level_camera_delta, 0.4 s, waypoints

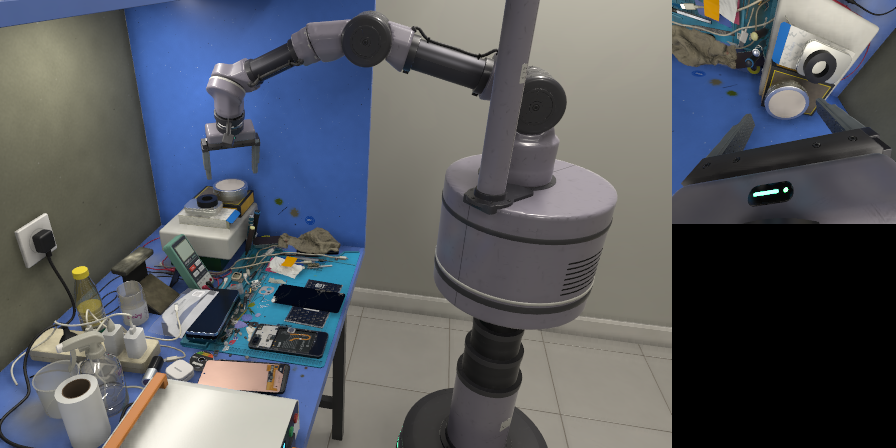R -263 487 1206, -12 92 38, -94 2 -34, 106. Camera 1474, 0 47 88, 100 -1 0

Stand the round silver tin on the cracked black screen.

R488558517500497502500
